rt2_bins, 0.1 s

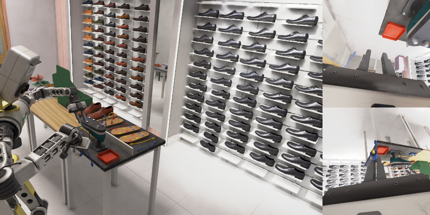R 396 -206 291, 31 54 -78, -87 50 0, 5. L 397 205 265, 31 -53 -79, 87 50 0, 29. Base. Camera 371 -1277 944, 33 87 -36, 94 -32 10

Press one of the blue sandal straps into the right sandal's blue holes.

0 128 128 128 128 128 128 255 128 128 128 128 128 128 188 128 128 127
